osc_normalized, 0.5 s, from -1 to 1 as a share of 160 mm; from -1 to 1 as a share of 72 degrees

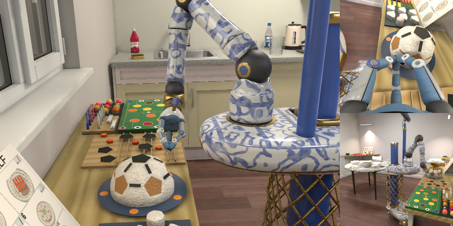R 332 54 102, 12 85 -51, 92 -29 -26, 1, tips 0 -8 146, 7 4 147, -8 4 146. Base. Camera 352 1041 536, -2 -95 -31, -100 3 -2

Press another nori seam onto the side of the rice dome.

[0.058, 0.156, -0.103, 0.033, -0.006, -0.019, 0.99, 0.000, 0.000, 0.000, 0.000, 0.000, 0.000, 0.000, 0.000, 0.000, 0.000, 0.000, 0.000]
